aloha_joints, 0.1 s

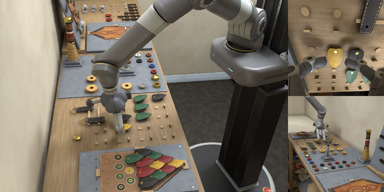R joints -26 54 -31 93 15 61 69, 599 36 37, -18 -2 -98, -22 -97 6, 40, tips 0 -33 158, 30 124 157, 0 30 160, -30 125 156. Torso joints 829. Base. Camera 864 953 861, -30 -75 -59, -93 36 2
[-0.462, 0.947, -0.543, 1.629, 0.260, 1.070, 1.197, 0.26, 0.000, -0.033, 0.158, 0.030, 0.124, 0.157, 0.000, 0.030, 0.160, -0.030, 0.125, 0.156, 0.829, 0.000, 0.000, 0.000]

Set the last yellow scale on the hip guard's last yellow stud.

[-0.458, 0.977, -0.535, 1.622, 0.278, 1.044, 1.203, 0.26, 0.000, -0.034, 0.158, 0.030, 0.124, 0.158, 0.000, 0.031, 0.160, -0.030, 0.125, 0.156, 0.829, 0.000, 0.000, 0.000]
